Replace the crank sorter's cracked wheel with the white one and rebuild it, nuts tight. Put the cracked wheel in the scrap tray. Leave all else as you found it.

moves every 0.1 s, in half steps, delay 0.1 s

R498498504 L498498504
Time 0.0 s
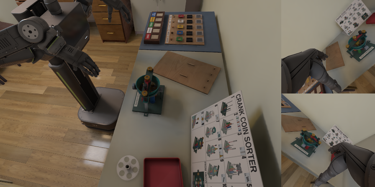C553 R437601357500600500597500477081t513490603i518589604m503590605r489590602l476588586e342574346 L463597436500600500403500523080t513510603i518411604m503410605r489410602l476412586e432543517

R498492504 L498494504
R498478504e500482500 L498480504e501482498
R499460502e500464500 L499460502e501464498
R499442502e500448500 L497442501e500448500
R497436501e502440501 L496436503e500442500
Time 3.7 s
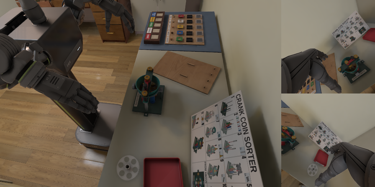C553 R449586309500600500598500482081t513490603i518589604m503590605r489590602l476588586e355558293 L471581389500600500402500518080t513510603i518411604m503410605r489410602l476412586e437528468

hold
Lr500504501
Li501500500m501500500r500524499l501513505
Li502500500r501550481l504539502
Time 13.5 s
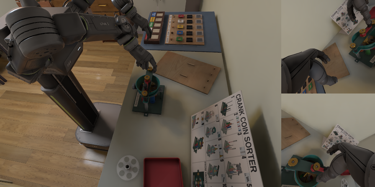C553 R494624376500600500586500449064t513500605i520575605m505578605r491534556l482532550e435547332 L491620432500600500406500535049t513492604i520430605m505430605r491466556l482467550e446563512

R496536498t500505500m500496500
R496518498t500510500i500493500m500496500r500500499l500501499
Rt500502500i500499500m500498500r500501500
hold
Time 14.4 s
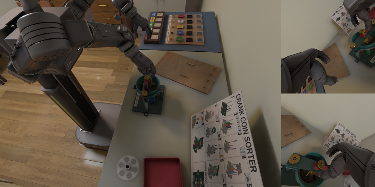C553 R494630376501600500586499449051t513507605i520571605m505571605r492534556l482533550e437549332 L491620432500600500406500535049t513492604i520430605m505430605r491466556l482467550e446563512

R498522499t500512500i500488500m500488500
R498534499502500501500t500511500i500488500m500488500e515514509
R500538500t500510500i500490500m500495500
R498534499t500503500i500495500m500494500
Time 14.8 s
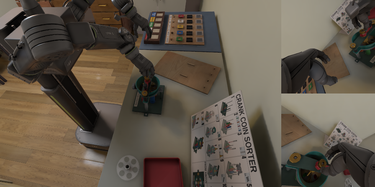C553 R494635376500600500586500449025t513520605i520557605m505558605r492533556l482533550e438551333 L491620432500600500406500535049t513492604i520430605m505430605r491466556l482467550e446563512

R498524499t500503500i500497500
Rt500503499i500498499m500498499l501500499
Rt500508498i500496499m500497499r500501498
Rt500509498i499495499m500496498r500500498l500500498
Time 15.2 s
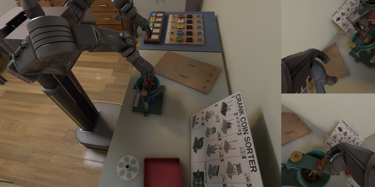C553 R494637376500600500586500449022t513522604i520556605m505557605r492534555l482533550e440552334 L491620432500600500406500535049t513492604i520430605m505430605r491466556l482467550e446563512

Rt501509498m500495499r500500498l500500498
Rt501510497i499494498m500494498r500500498l500500498
Rt501511497i499493498
Rt501512497m500493498r500501498l500501498
Rt501513496i499493498
Rt501515496i499492498m500492498r500501498
R496502500500496500500
R496504500500478500500t502517495i498491497m500491497l500500499e501520470
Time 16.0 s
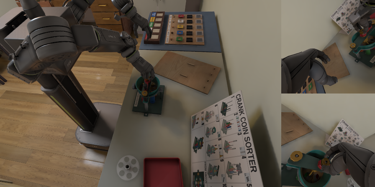C553 R494637376500600500586500450020t513523604i521555605m505556605r492535551l482534546e440552334 L491620432500600500406500535049t513492604i520430605m505430605r491466556l482467550e446563512

R498502499500454500500
R498504499499422502500t502519494i498490497m499490496r500500499e484546411
R498502499500398500500
R496502500500384500500t499521493i499489497l500500499e466554394
